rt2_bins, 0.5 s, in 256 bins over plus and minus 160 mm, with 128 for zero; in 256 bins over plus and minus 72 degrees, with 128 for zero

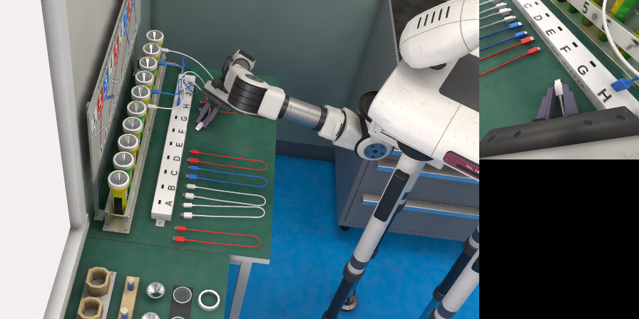R 748 40 799, 13 68 -72, 97 6 23, 16. Base. Camera 23 1297 2285, 28 -60 -75, -84 -53 12

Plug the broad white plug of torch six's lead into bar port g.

0 128 125 149 128 128 128 254 128 128 128
